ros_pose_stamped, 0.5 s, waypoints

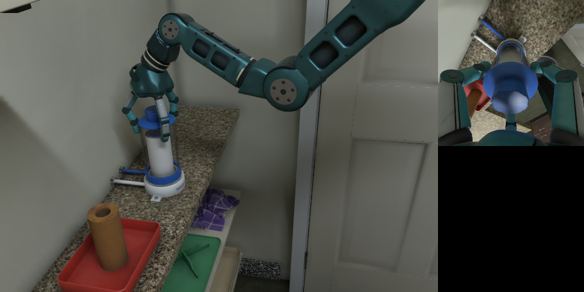R 613 40 169, 0 1 -100, -92 -40 0, 79, tips 0 -49 152, 41 24 152, -41 24 152. Base. Camera 60 717 608, 43 -75 -50, -88 -47 -5
pose: {position: {x: 0.6132, y: 0.0405, z: 0.1688}, orientation: {x: -0.837, y: 0.547, z: 0.002, w: 0.002}}
gripper: {position: 0.0793}
thumb: {thumb_x: 0.0000, thumb_y: -0.0492, thumb_z: 0.1523}
index: {index_x: 0.0410, index_y: 0.0237, index_z: 0.1521}
middle: {middle_x: -0.0410, middle_y: 0.0237, middle_z: 0.1521}
base: {forward: 0.0000, left: 0.0000, turn_left: 0.000}

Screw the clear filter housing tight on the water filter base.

pose: {position: {x: 0.6137, y: 0.0395, z: 0.1696}, orientation: {x: -0.783, y: 0.622, z: -0.001, w: 0.000}}
gripper: {position: 0.0647}
thumb: {thumb_x: 0.0000, thumb_y: -0.0391, thumb_z: 0.1513}
index: {index_x: 0.0311, index_y: 0.0167, index_z: 0.1511}
middle: {middle_x: -0.0309, middle_y: 0.0176, middle_z: 0.1506}
base: {forward: 0.0002, left: 0.0000, turn_left: 0.000}
